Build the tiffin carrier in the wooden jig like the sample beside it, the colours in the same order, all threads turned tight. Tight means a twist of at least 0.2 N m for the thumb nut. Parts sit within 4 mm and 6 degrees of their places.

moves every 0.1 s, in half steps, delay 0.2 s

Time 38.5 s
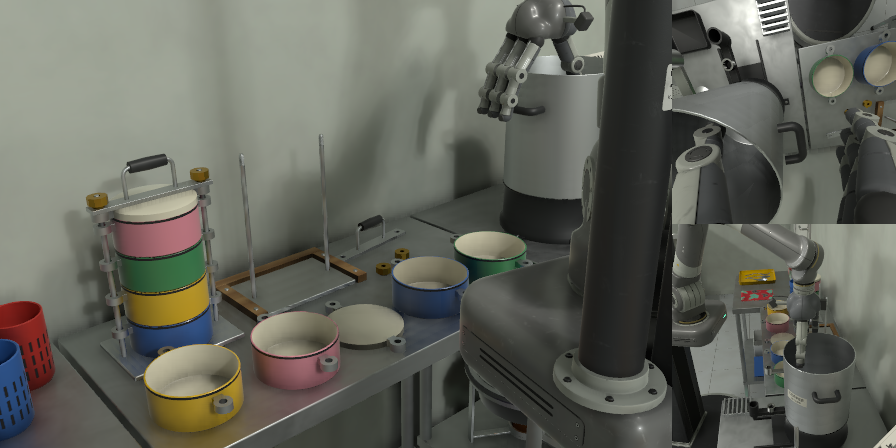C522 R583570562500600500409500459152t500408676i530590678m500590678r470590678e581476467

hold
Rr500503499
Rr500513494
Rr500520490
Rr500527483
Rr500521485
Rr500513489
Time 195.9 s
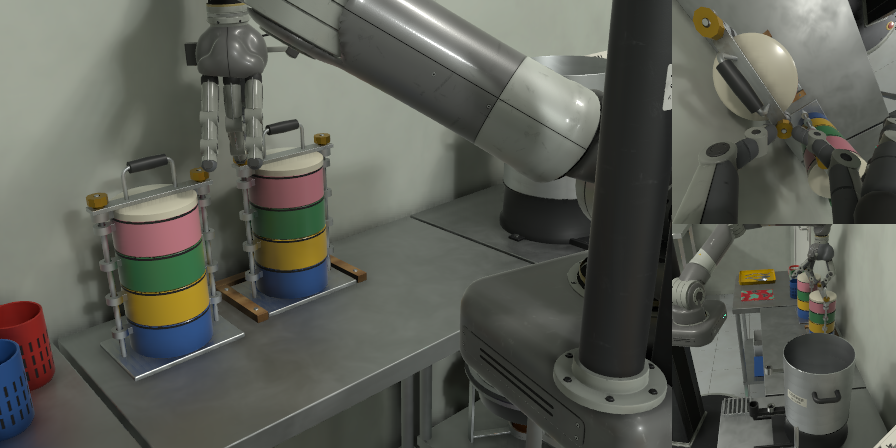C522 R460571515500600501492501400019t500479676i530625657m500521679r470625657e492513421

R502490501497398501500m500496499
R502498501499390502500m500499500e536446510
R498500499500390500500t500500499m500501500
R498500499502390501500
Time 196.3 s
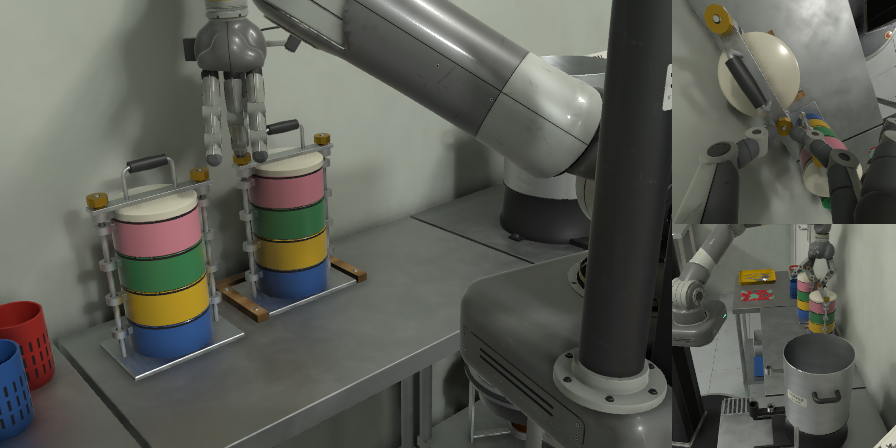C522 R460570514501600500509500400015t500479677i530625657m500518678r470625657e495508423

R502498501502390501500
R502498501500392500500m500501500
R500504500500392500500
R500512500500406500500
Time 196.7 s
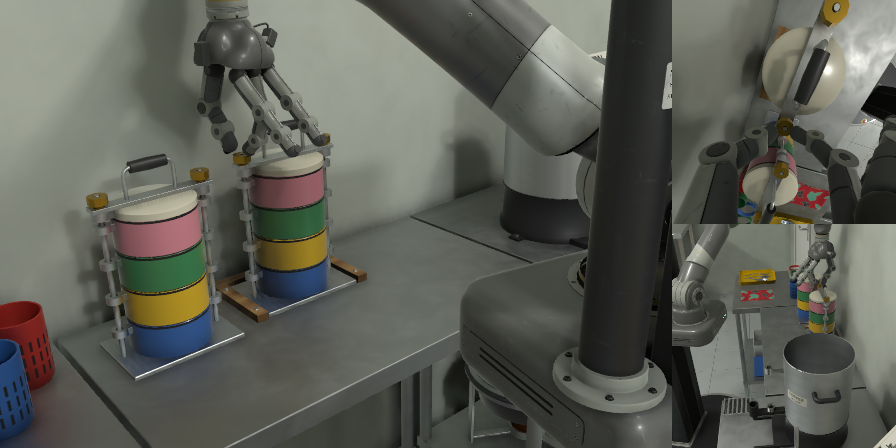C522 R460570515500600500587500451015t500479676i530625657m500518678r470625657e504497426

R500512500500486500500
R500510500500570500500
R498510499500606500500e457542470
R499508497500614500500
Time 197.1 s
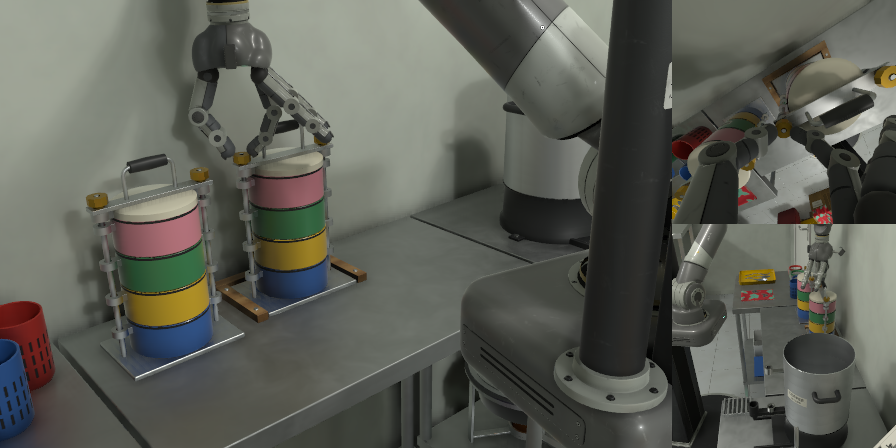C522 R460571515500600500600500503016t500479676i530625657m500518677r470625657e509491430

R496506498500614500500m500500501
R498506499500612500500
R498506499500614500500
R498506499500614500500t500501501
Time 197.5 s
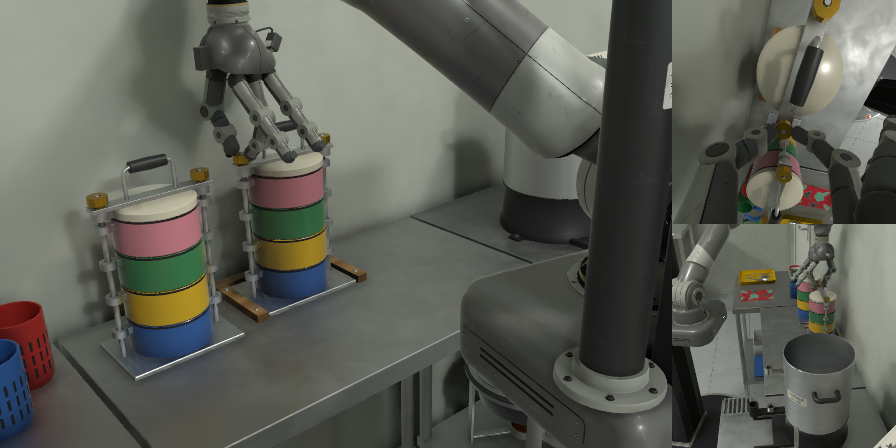C522 R460572515500600500570500429018t500479676i530625657m500520678r470625657e500501424

R497502501500612500500m500497500
R497496501500598500500
R500492500500518500500m500496499e493514501
R503488499500434500500m500496499
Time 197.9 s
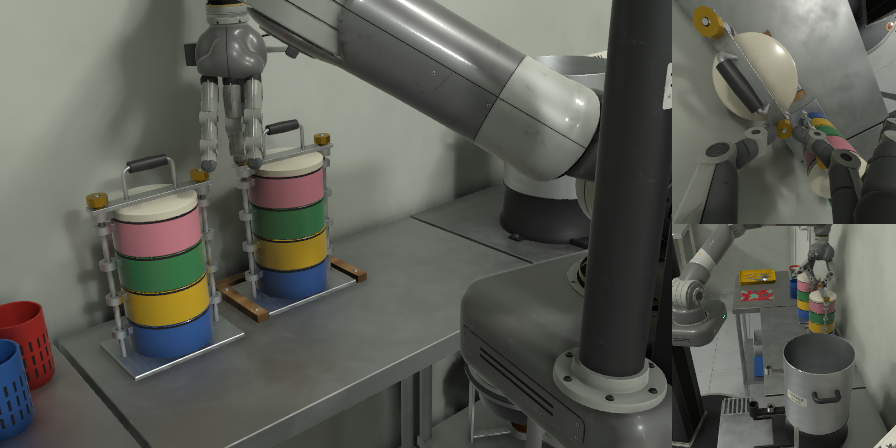C522 R460572515500600501493501400019t500479676i530625657m500521679r470625657e492513421

R503490499499398502500m500496498
R500498500500390500500m500498499
R499502502500390500500t500500499m500501500
R500498500500392500500
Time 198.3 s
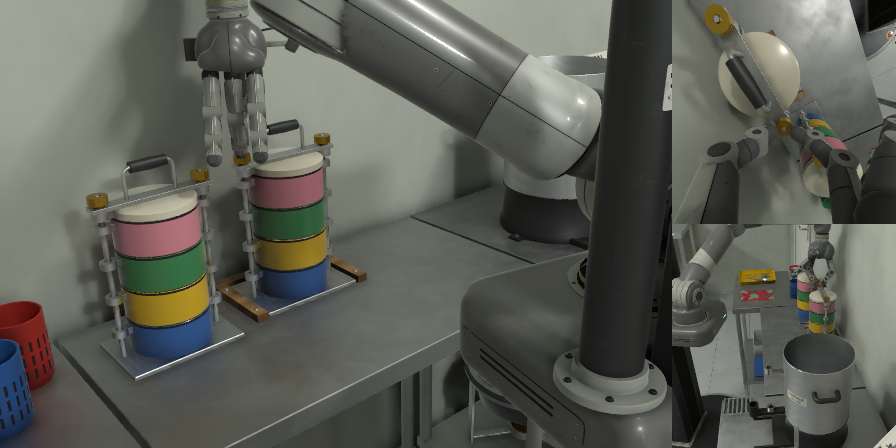C522 R460570514500600501510501400016t500479677i530625657m500518678r470625657e495508422

R500496500500392500500
R500498500500390500500
R500506500500390500500
R500512500500408500500
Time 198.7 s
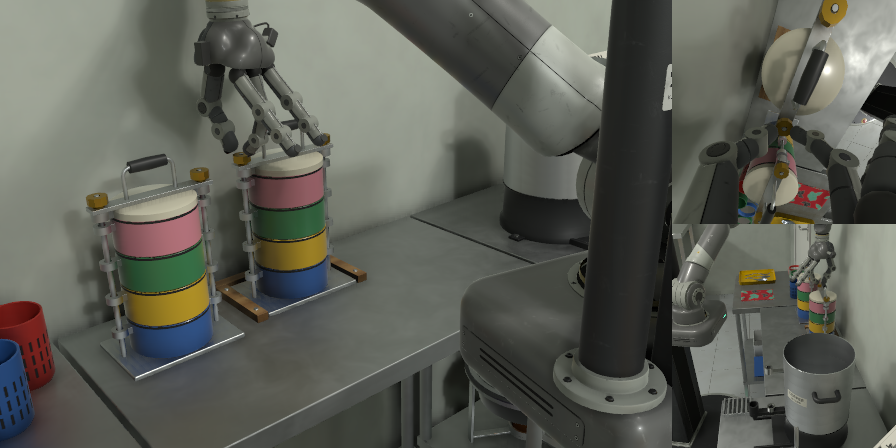C522 R460570515500600500587500451015t500479676i530625657m500518678r470625657e504497426

R500512500500486500500
R500512500500570500500e468528479
R498510499500606500500
R496508498500614500500
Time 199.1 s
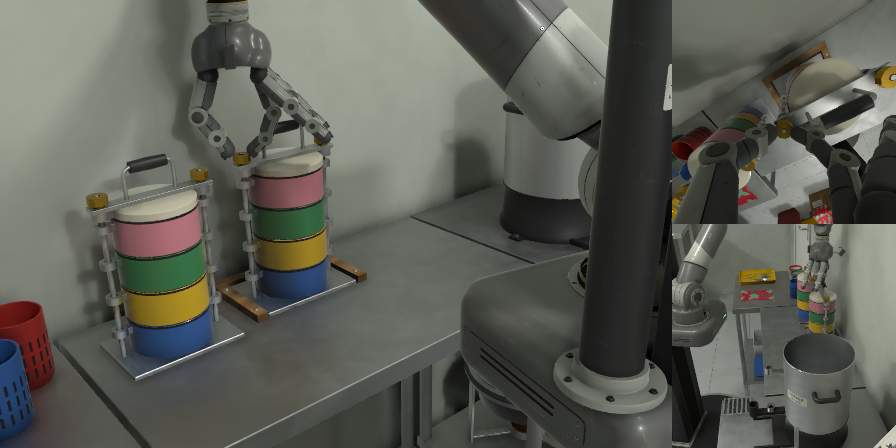C522 R460571515500600500600500503016t500479676i530625657m500518678r470625657e509492430

R496508498500614500500
R496508495499614502500
R494508494499614502500
R496504498500612500500m500497500
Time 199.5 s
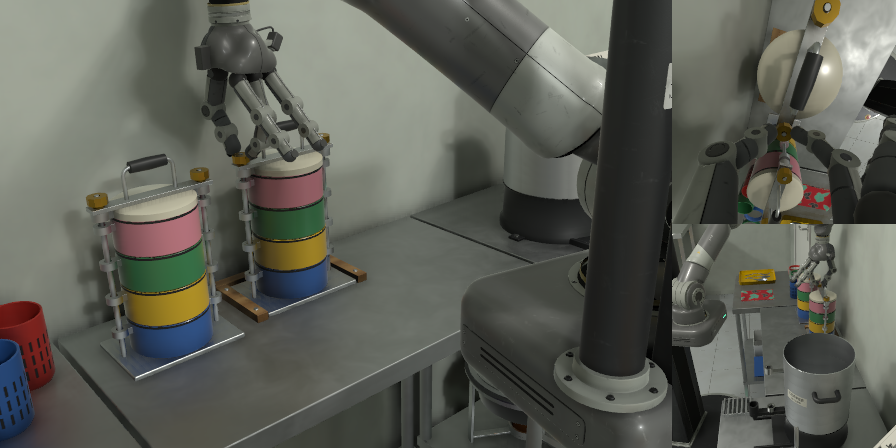C522 R460572515501600500570500429018t500479676i530625657m500520678r470625657e500501425

R497500501500612500500m500496499
R498496499500598500500t500502500m500494499e464560495
R500488500500520500500
R500484500500442500500t500503500m500494498
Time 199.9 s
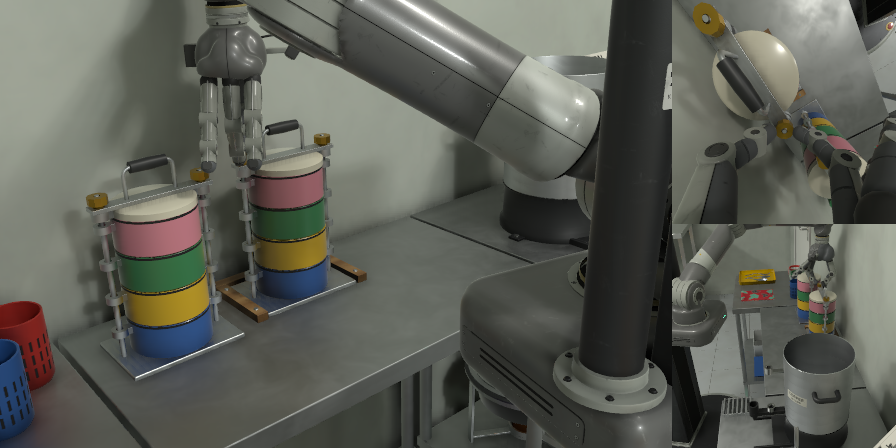C522 R459572515500600500493500400021t500478676i530625657m500522679r470625657e492513422

R502488501500444500500
R500496500500478500500t500501500m500499499
Rt500499500m500502501
hold
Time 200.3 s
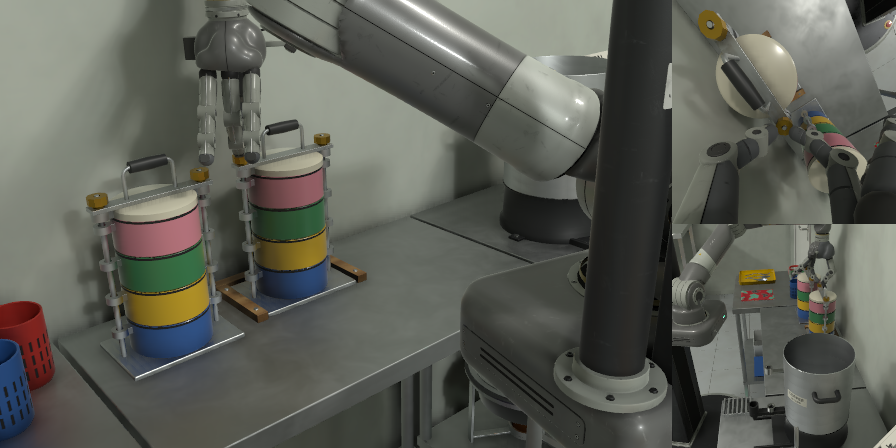C522 R460570515500600500502500400014t500480676i530625657m500517678r470625657e493511422

hold
Rm500501500
R502500501500476500500
R504500500500430500500
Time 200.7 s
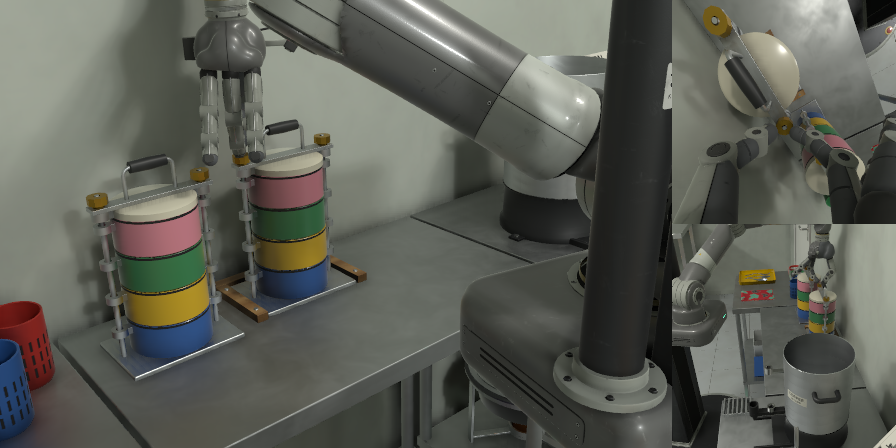C522 R459570515500600500506500400015t500479676i530625657m500518678r470625657e493510422

R505500498500400500500
R503500499500392500500
R500500500500390500500
R500498500500390500500
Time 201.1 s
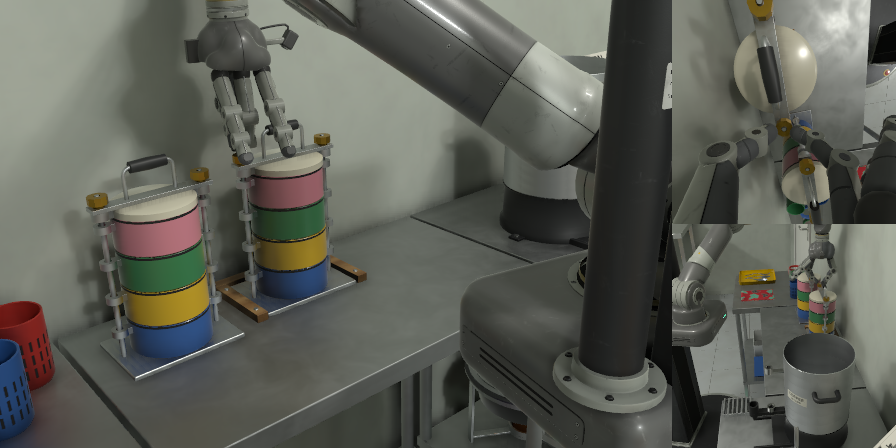C522 R460570515500600500550500413016t500479676i530625657m500518678r470625657e498503423

R502502501500390500500
R500508500500392500500
R500512500500442500500
R500512500500532500500e481518488
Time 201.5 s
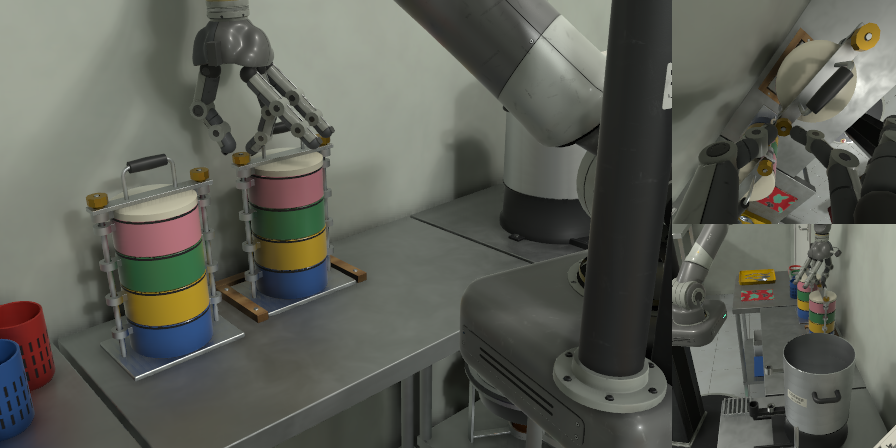C522 R460570515500600500598500481016t500479676i530625657m500518678r470625657e508493428

R500510500500592500500e460538472
R500508500500612500500
R500506500500614500500
R500506500500614500500t500502500
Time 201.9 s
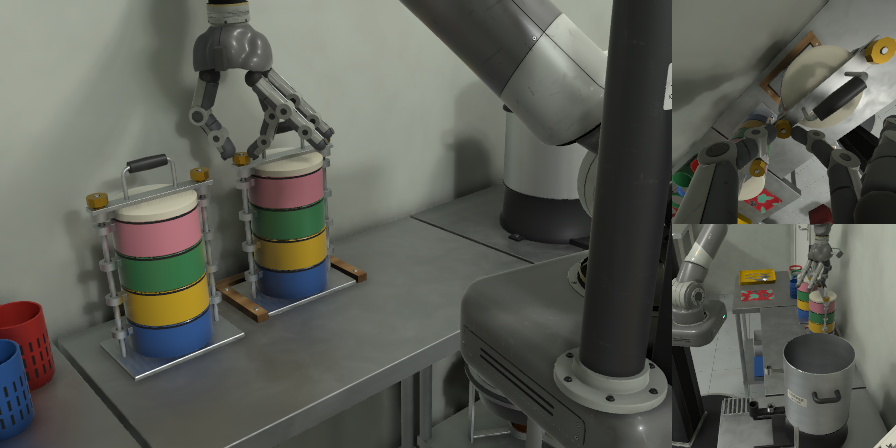C522 R460572514500600500597500475018t500478676i530625657m500520678r470625657e506494428

R500506500500614500500m500497499
R500504500500614500500t500503499
R500500500500614500500t500504499m500495499
R498496499500612500500
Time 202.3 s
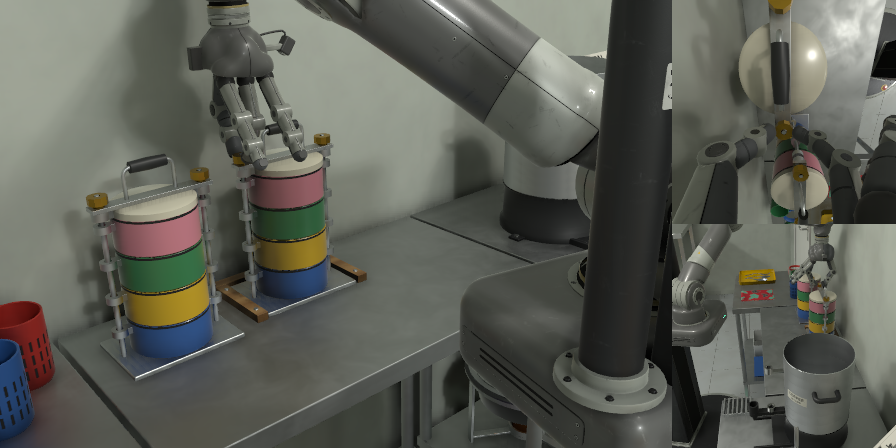C522 R460572514500600500554501416021t500477677i530625657m500522679r470625657e497505423

R498490499m500494498e478538500
R497486501500472500500t500504499m500493498
R500486500498410499500m500494498
R502494501500390500500t500503499
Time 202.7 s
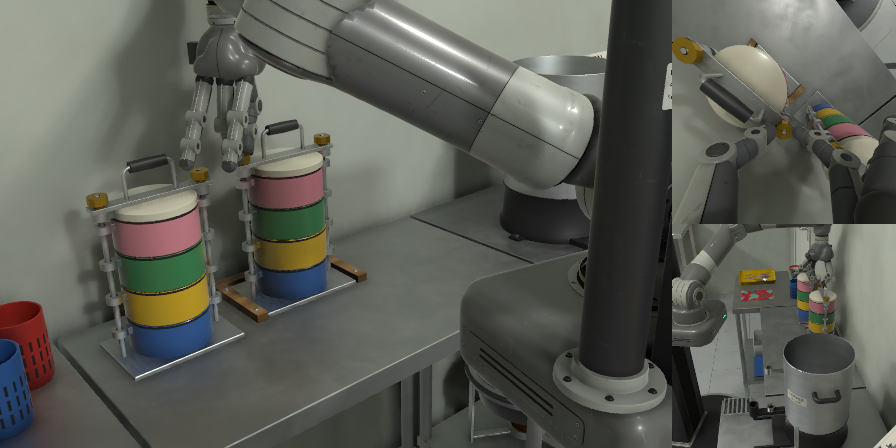C522 R460572514500600501477501403021t500478676i530625657m500522679r470625657e490516421

R500500500500390500500t500499500m500501500
R500500500500390500500m500503501
R502498501500390500500
R502498501500392500500
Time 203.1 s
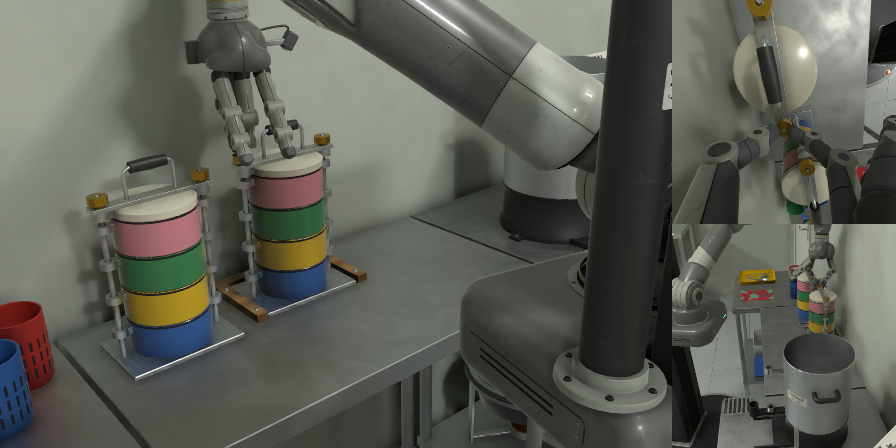C522 R460570514500600500550500413012t500481676i530625657m500516677r470625657e498504423

R500502500500392500500
R500508500500390500500
R500512500
R500512500500524500500
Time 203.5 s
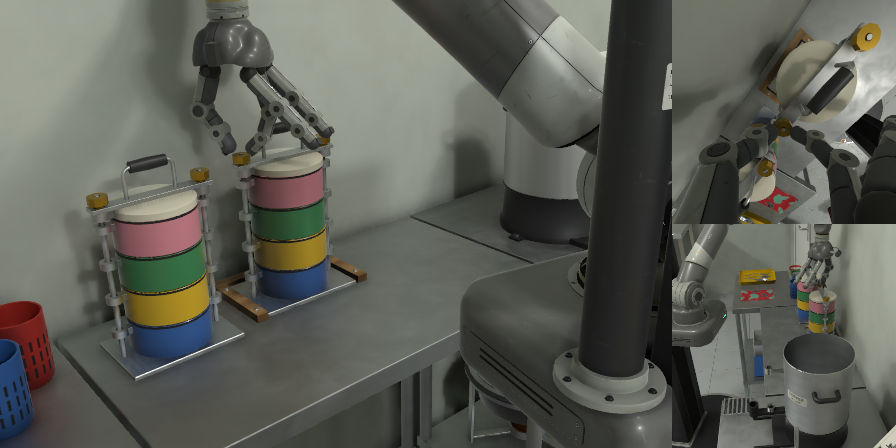C522 R460570515500600500596500471015t500480676i530625657m500518678r470625657e507493428

R499512497500580500500e465532477
R501510498500598500500e458540473
R500506500500600500500
R502500501500600500500
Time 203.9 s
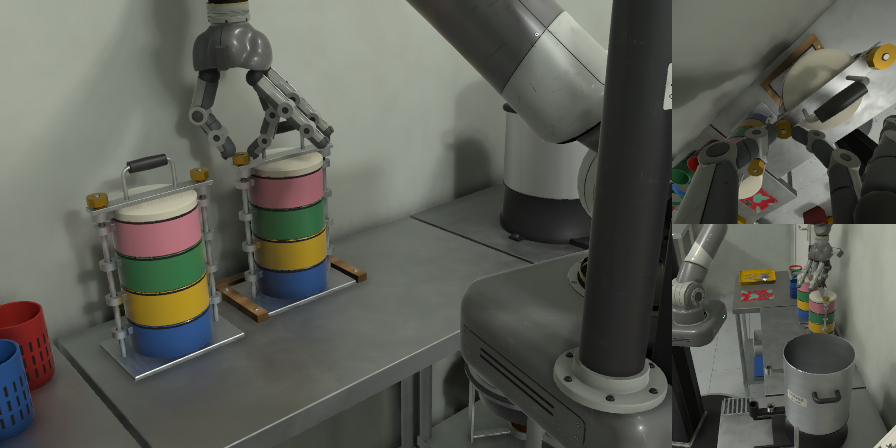C522 R460571515500600500599500489017t500479676i530625657m500520678r470625657e507494428

R500494500500554500500t500501500m500497499
R500488500501468498500m500496499
R502486501500434500500
R502492501500462500500
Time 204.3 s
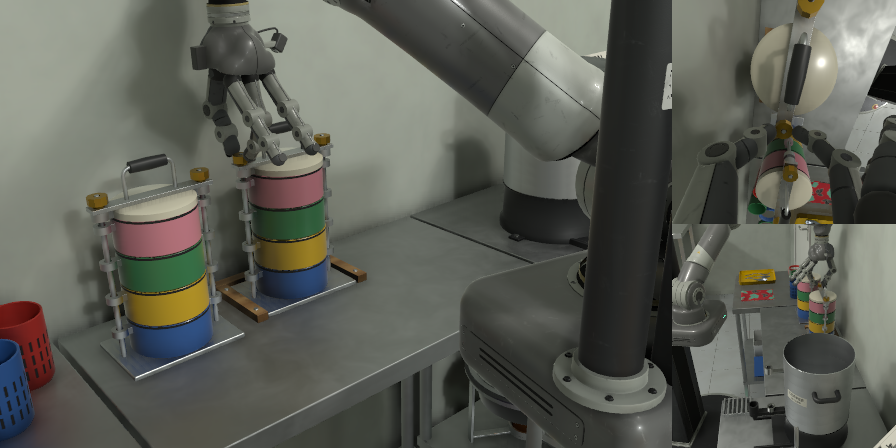C522 R460571514500600501569501428021t500477676i530625657m500521679r470625657e501500424

Rm500499500
R498500499m500501500
Rm500501500
hold
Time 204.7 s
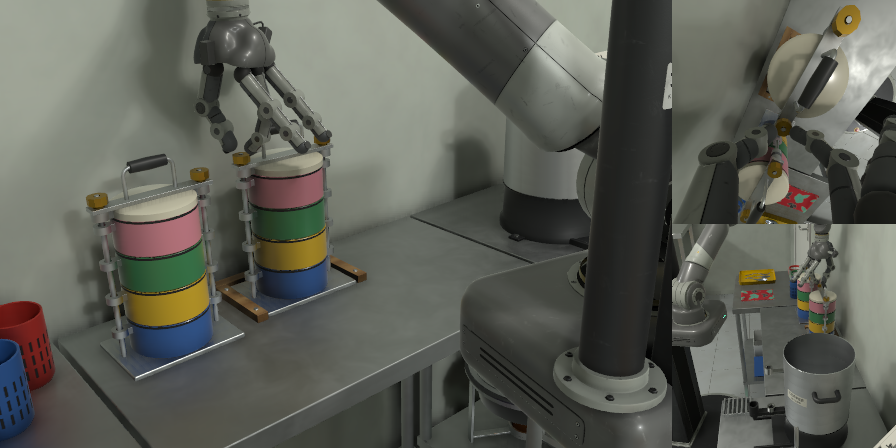C522 R460570515500600501588500452016t500479676i530625657m500518678r470625657e504496426

R500500500498500499500t500496500m500504500
R498502499497496494500t500493500m500507500
R498504499494492490500
R499502502495490493500m500504500
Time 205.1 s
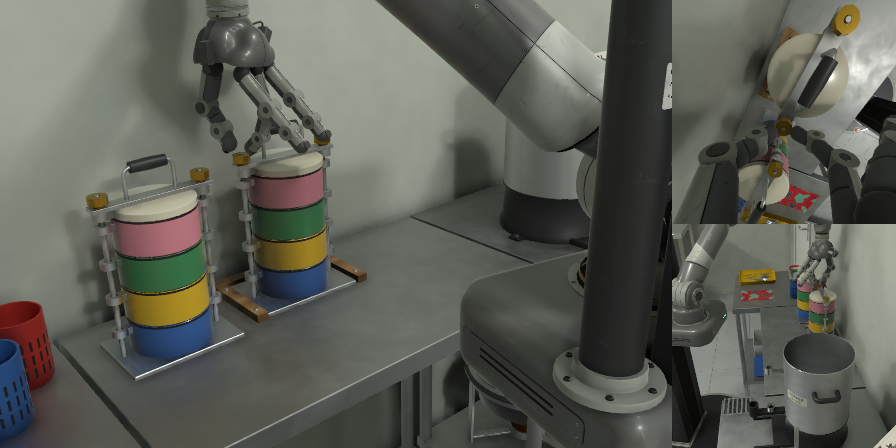C522 R460570515500600500588500452018t500478676i530625657m500519678r470625657e504496426

R500500500499488497500
R503500499500488500500
R501502498500490500500
R499510502500490500500
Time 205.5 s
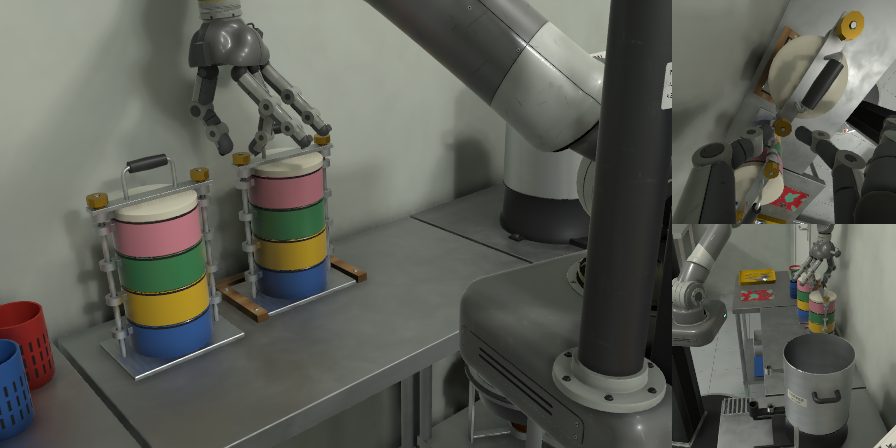C522 R460570515506600498591494459030t500472676i530625657m500525678r470625657e503497429

R500516500500490500500
R500518500500500500500
R500514500500508500500
R500508500500508500500
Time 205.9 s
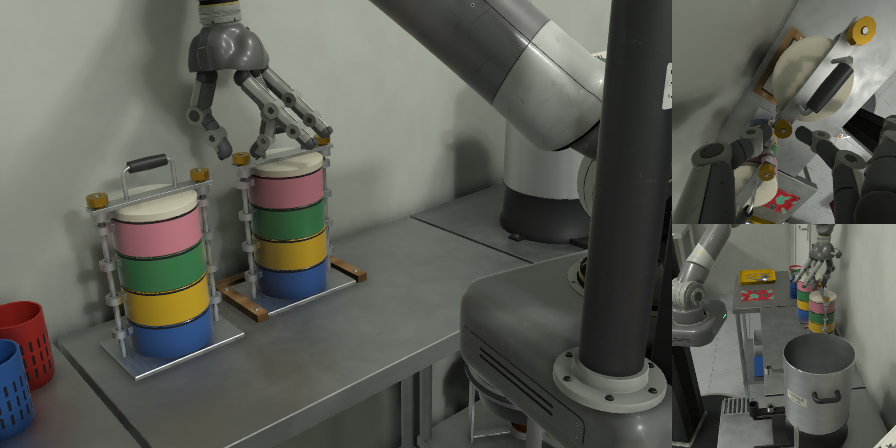C522 R460572514506600498594494467030t500472676i530625657m500526678r470625657e504497430

R502502501
hold
hold
Rt500505500m500496500
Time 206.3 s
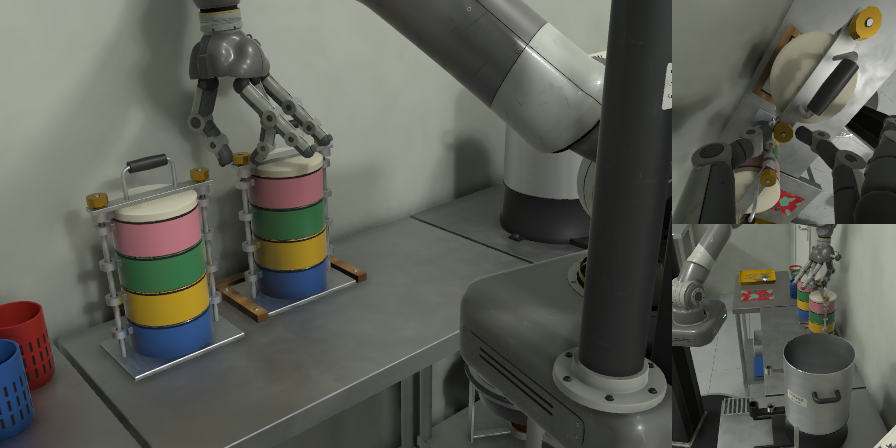C522 R460574514506600498592494462030t500472676i530625657m500526678r470625657e503498429

Rt500506500m500495500
Rt500506500m500495500
Rt500501500m500495500
Rt500502499m500499500
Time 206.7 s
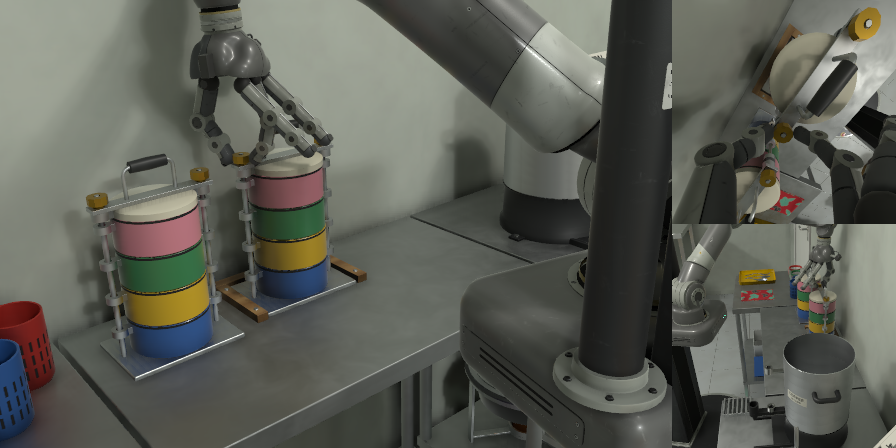C522 R460574515506600498592494462024t500475676i530625657m500522678r470625657e503498429

Rt500509497i500498501m500489496r500498501
R500500500t500516494i500495505m500479491r500495505
Rt500521492i500493506m500472487r500493506
Ri500492506r500492506
Ri500492506r500492506
Ri500492506r500492506
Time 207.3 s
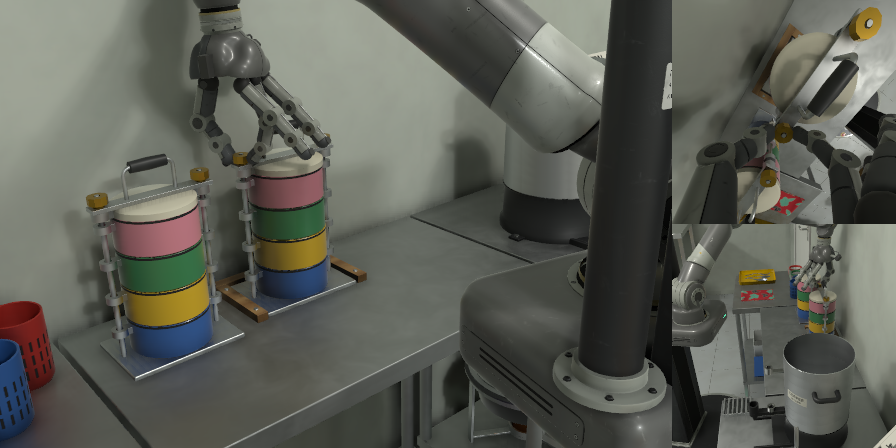C522 R460574515506600498592494462019t500477676i530621660m500520678r470621660e503498429

Ri500492505r500492505
Ri500492505r500492505
Ri500492505r500492505
Ri500492505r500492505
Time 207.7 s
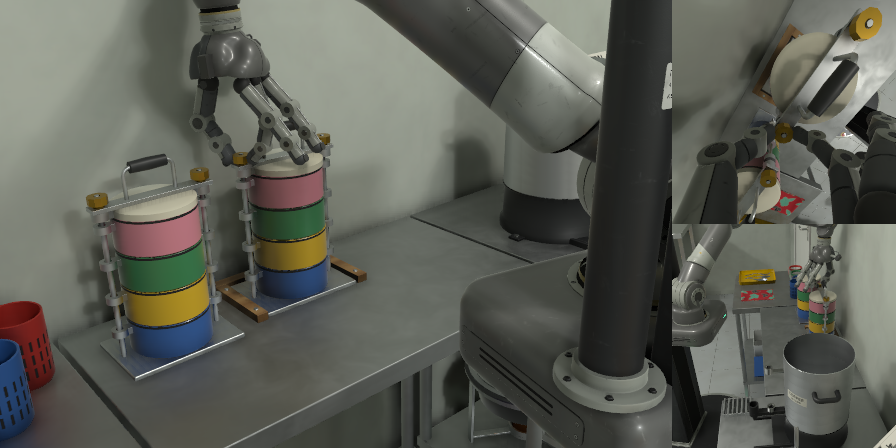C522 R460574515506600498592494462019t500478676i530610668m500520678r470610668e503498429

hold
R503496499
hold
hold
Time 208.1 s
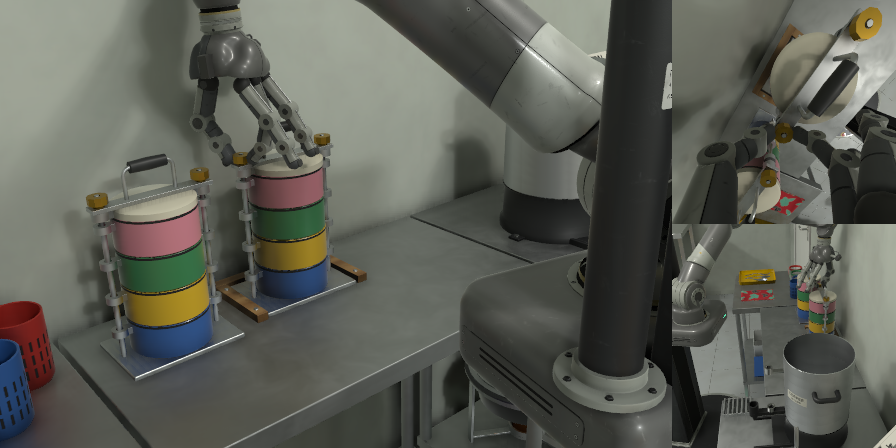C522 R460574515506600498592494462019t500478676i530601674m500520678r470601674e503498429

hold
R500496500500516500500
R500496500500534500500
R500496500500540500500
R500496500500538500500
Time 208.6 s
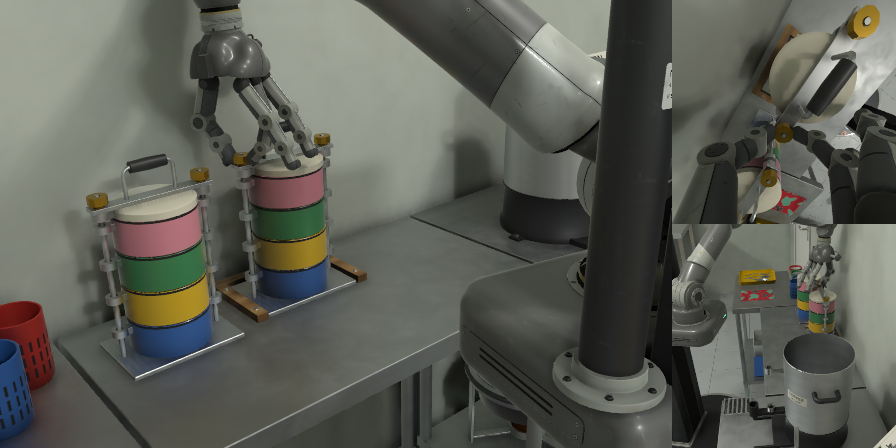C522 R460574514506600497590494458019t500478676i530599675m500520678r470599675e502499429

R500496500500524500500
hold
hold
R503496499502530501500
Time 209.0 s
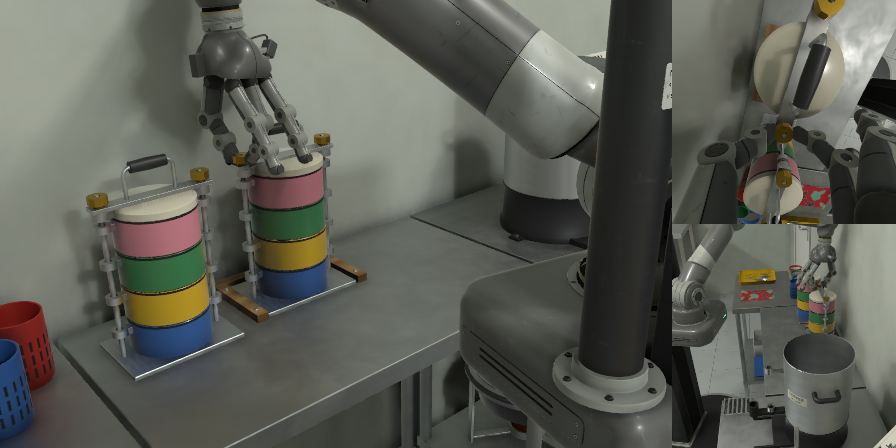C522 R460574515505600496577494436019t500478676i530599675m500520678r470599675e500501429

R503496499502562501500
R500496500500572500500
R502496501500570500500
R502496501500570500500e475536491
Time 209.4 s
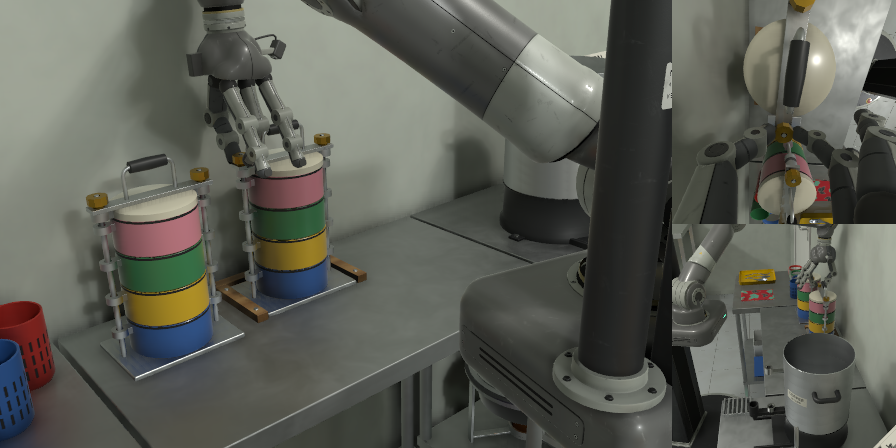C522 R460574514504600496560494420019t500478676i530599675m500520678r470599675e498504427

R501496498500566500500
R501496498500542500500
hold
hold
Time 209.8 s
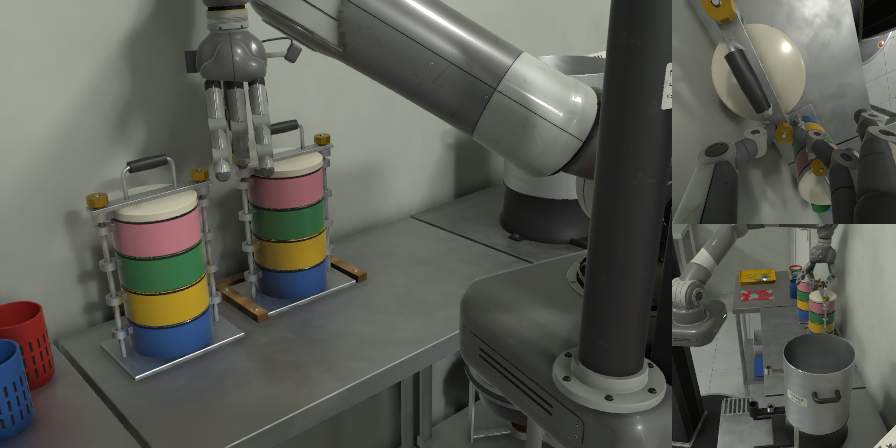C522 R460574515501600495511494401019t500478676i530599675m500520678r470599675e493511426

Rt500515494m500479491
Rt500505499m500492498
Rt500499500m500501500
Rt500498500m500502500
Rt500497499m500503499
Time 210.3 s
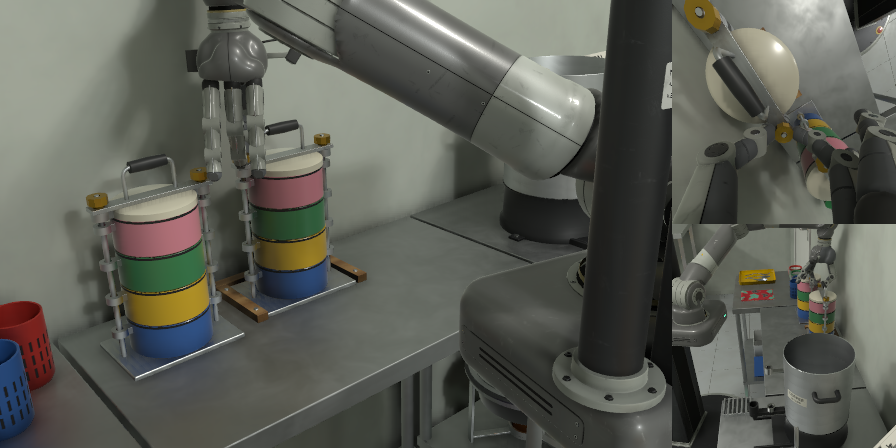C522 R460574515501600494505494400019t500477676i530599675m500520678r470599675e492512425

Rt500497499m500503499
Rm500503500
Ri500505497r500505497
R502502501500494500500t500499500i500514491r500514491
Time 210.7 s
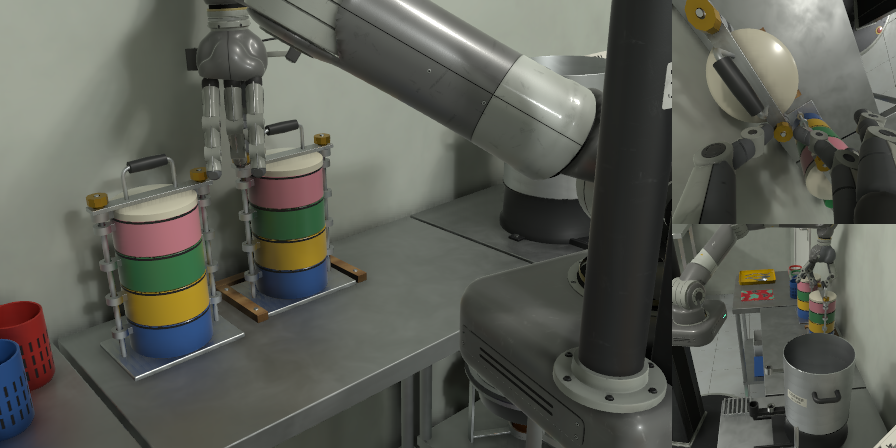C522 R460574514501600494505494400026t500474676i530599675m500523677r470599675e492512425

R502502501500462500500i500515490m500501500r500519487
R500500500500426500500i500515489
R500498500500410500500i500513490r500512491
R500498500500408500500r500507494
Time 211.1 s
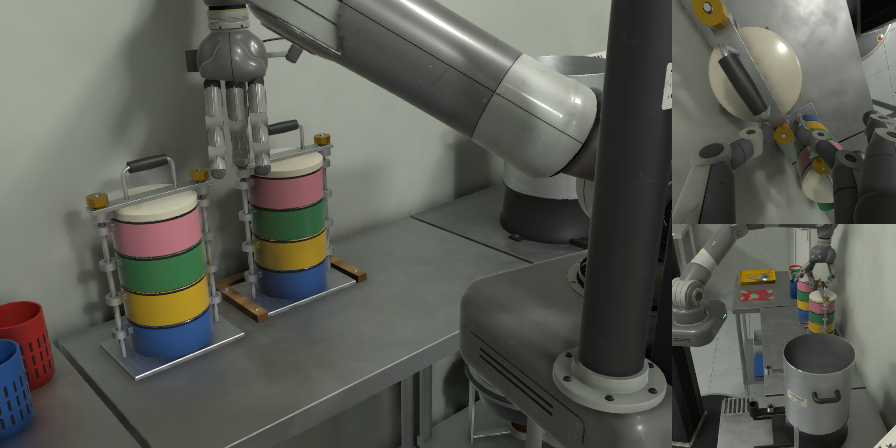C522 R460574514501600494518494402029t500472676i530610668m500525678r470611667e493510426

R500500500500410500500i500506496r500505496
R500500500500418500500
R500498500500454500500i500501499r500504496
R500498500500494500500r500502498
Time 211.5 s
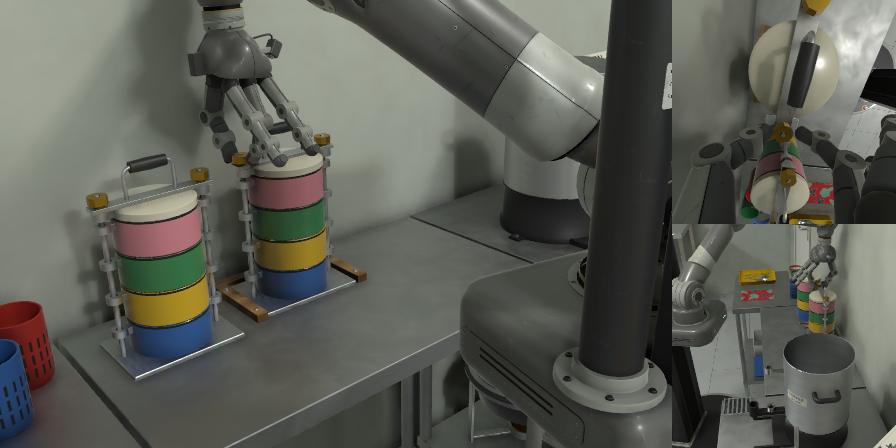C522 R460574514505600496577494437030t500472676i530624658m500525678r470622660e500501428

hold
Ri500503497r500503497
hold
hold
